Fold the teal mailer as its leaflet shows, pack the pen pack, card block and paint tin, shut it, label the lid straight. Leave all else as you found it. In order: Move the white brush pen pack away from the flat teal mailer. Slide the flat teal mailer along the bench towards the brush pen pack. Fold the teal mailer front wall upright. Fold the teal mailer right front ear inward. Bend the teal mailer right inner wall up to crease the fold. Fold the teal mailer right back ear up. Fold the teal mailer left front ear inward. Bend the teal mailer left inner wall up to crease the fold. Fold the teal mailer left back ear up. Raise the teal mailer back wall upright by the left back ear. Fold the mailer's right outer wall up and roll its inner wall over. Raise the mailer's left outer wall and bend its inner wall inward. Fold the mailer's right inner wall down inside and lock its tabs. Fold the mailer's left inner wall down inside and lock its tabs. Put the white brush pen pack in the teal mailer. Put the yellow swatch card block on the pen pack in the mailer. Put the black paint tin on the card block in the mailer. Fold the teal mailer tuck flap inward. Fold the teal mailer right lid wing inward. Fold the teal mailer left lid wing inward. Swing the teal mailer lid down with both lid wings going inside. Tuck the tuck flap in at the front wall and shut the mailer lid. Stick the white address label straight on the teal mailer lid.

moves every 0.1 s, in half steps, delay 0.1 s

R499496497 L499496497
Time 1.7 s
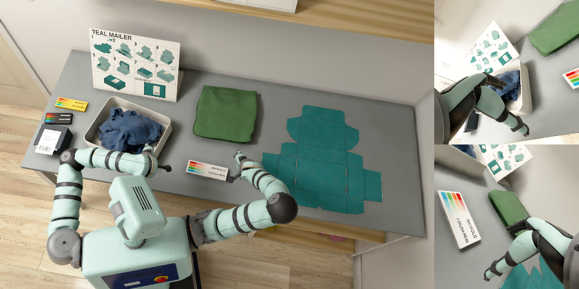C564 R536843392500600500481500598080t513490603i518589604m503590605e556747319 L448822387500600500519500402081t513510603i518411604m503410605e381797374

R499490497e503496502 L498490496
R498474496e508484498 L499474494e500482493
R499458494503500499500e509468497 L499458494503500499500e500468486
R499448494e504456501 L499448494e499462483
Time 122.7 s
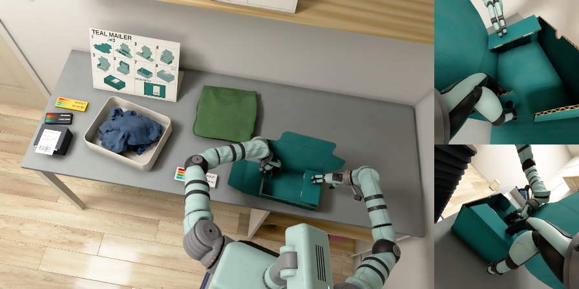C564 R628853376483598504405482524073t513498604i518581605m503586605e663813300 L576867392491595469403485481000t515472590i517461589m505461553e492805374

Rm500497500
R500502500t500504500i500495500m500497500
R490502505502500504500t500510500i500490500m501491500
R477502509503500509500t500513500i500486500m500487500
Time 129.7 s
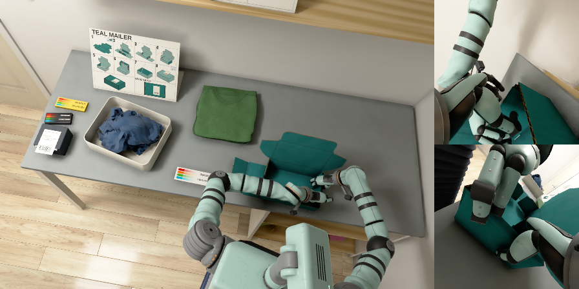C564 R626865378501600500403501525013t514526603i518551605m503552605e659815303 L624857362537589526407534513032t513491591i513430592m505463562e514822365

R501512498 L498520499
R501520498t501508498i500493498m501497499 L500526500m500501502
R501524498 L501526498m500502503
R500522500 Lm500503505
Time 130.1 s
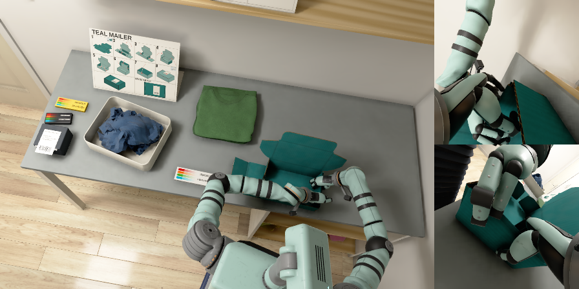C564 R627867377501600500403501525011t514526603i517549605m503551604e658816303 L625858362537589526407535513033t513491591i513430592m505461558e514823364

R500518500
R500514500t500508498i500496500m500498500 Lm500503506
R500510500 Lm500503507
L498524499m500503507
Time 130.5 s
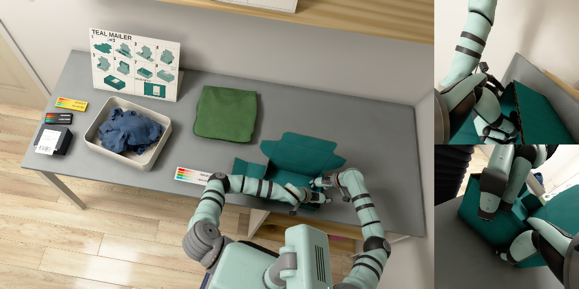C564 R626870377501600500403501525009t514526603i518547604m504549604e657817303 L625859362537589526407535513033t513491591i513430592m505462558e515823364

Rt500507498 Lm500503507
Lm500503507
Lm500503508
Rt501509498
Rt501513496i499497499m500499500 L500522500
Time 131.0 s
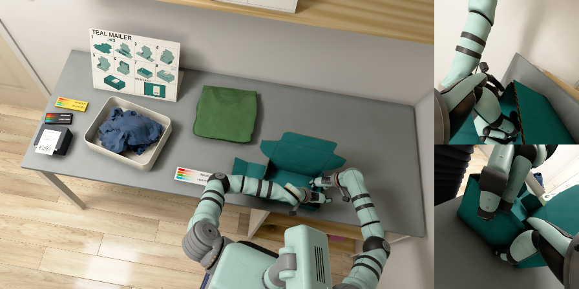C564 R626870377500600500403500525009t514525604i518546605m504548604e657817303 L624858362537589526407535513032t513491591i513430592m505463560e515823364

Rt502522491i499492496m500496498 L500498500m499502507
Rt503526489i499489495m500495497 L494472501m499502507
Rt502524490i499484492m500494497 L470456514494498506500m499501505
Rt502523491i499484493m500494498 L439454525488496511500m500499499
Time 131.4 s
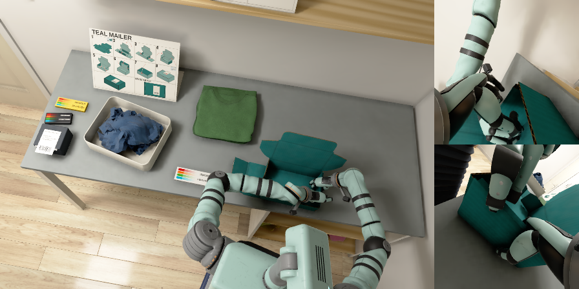C564 R627870377500600500403500525005t514528603i517545604m504546603e657817303 L623855362536590525407534513031t513491591i513430592m505466567e514822365

Rm500495498 L417462532486496515500m501499497
Rt502521491i499486494 L406468534482496517500
Rt501519493i499489495m500497499 L405472536482496517500m500499497
Rt501517494i500491496m500498499 L407474537482496517500
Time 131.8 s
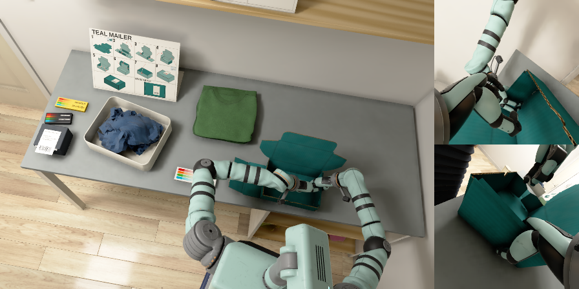C564 R627870377500600500403501525004t513528603i516543604m504545603e657817303 L604847369525596516403525506031t513491591i513430592m505465565e501810373

Rt501515495i500492497m500499499 L407474537481496519500m500499498
R499510497t501513496i500493498 L407474537482496517500
Rt500512496i499494498 L406480539486494515500
Rm500499500 L404488540489492514500
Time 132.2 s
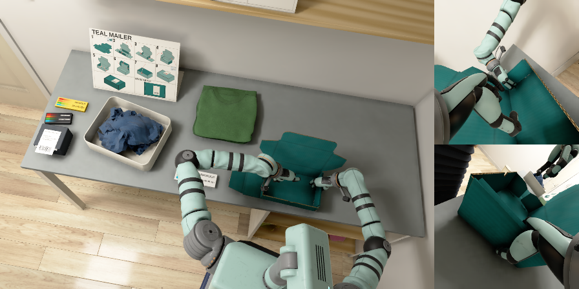C564 R627870378501600500403501525004t514527603i517543604m504545603e657817303 L584842377514599504401514500032t513491591i513430592m505464563e484797375

Ri500495498 L404494540492492512500
R501510498t501513496i500495498 L405498543496490509500
L404504540499494509500
L405508536499500509500
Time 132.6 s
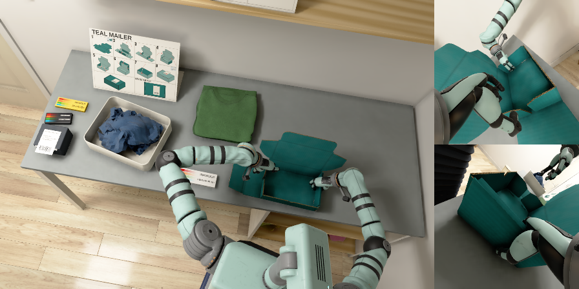C564 R627870378501600500403501525005t514527603i518543604m503545604e657817303 L562842386506600501400506493032t513491591i513430592m505464562e468789371

L404510533501508510500
L405514529501516510500
L404516526500520512500
L403516528500522512500
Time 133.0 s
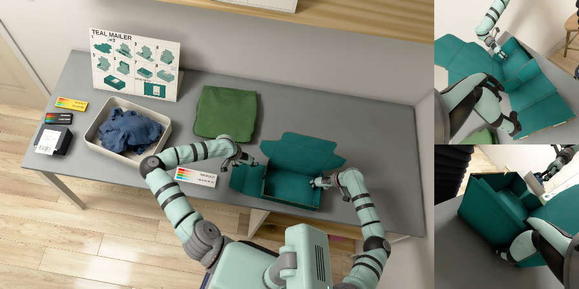C564 R626870378501600500403501525005t514527603i518543604m503545603e657817303 L540845393500600501400500501032t513491591i513430592m505464562e455785364

Rt500514496 L403516525501522510500e472490477
L405518524501522510500e477490480
L413530524499520509500e488502490
L425544520499516509500
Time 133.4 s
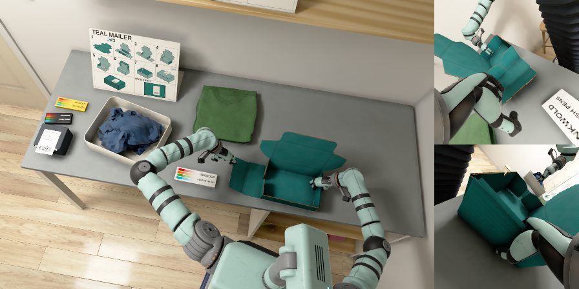C564 R627870378501600500403501525005t514527604i518543604m503545604e657817303 L519849398493600502402493518032t513491591i513430592m505464562e448783358

L451562513501510506500
Rt500512496i499494497 L475570505501504503500
L490544501
L500512500
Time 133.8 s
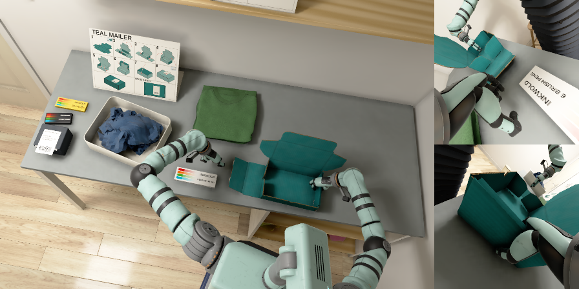C564 R626870378501600500403501525005t514527604i517543604m503545604e657817303 L509863401491600502403490524032t513491591i513430592m505464562e447789357

hold
Rt501515495i500492497
Rm500498499
hold
L501496498
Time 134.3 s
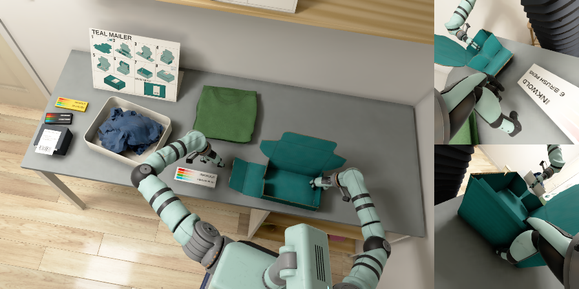C564 R626870378501600500403501525004t514527603i517543604m503545603e657817303 L509864401490599502403490524032t513491591i513430592m505464562e448790357

L504494498
hold
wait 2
Lt500501501i500498501m500500501
Lt501508507i500489504m499496511
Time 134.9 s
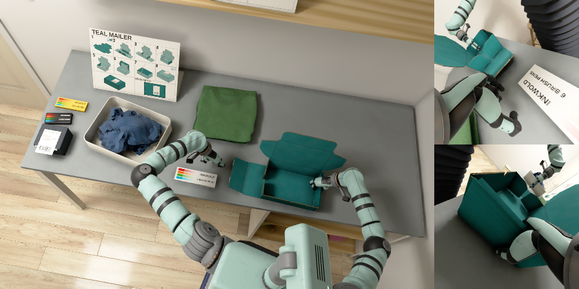C564 R626870378501600500403501525004t514527603i517543604m503545603e657817303 L509863401490599502403490524032t513491591i513430592m505464562e448790357

Lt501519509i502474503m498479528
Lt501529503i504467498m498445531
Lt499532491i505473494m499433517
Li504484495m500450502
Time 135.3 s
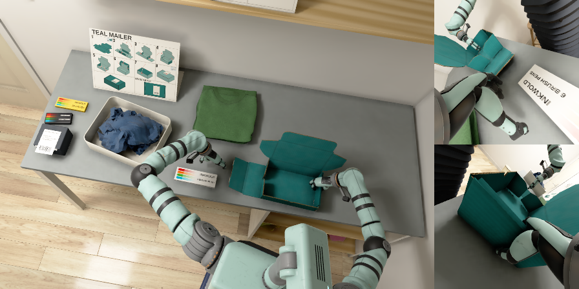C564 R626870378501600500403501525004t514527603i517543604m503545603e657817303 L509863401490599502403490524081t514515599i515400594m503430597e448790357

Li502494497
Li501498499m500490495
hold
Li500501501m500497498
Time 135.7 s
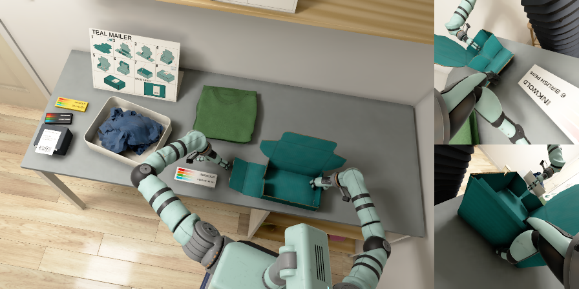C564 R626870378501600500403501525004t514527603i517543604m503545603e657817303 L509863401490599502403490524081t512531589i518390590m503392592e448790357

Lt500496504i498505505m500509504
Lt502490509i496513510m500548502
Lt501484512i495515510m501567482
Lt501484510i497516509m502557468
